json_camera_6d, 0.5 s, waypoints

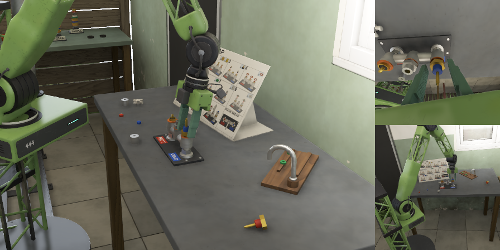R -5 23 1291, -20 92 33, 53 38 -76, 44. Base. Camera 616, 0 -92 -40
{"arm": {"position": [-0.005, 0.023, 1.291], "rotation": [0.826, -0.023, 0.563, 0.528, 0.379, -0.760], "gripper": 0.044}, "base": [0.000, 0.000, 0.000]}

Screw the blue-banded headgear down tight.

{"arm": {"position": [-0.003, 0.022, 1.292], "rotation": [0.813, -0.222, 0.539, 0.583, 0.326, -0.745], "gripper": 0.044}, "base": [0.000, 0.000, 0.000]}
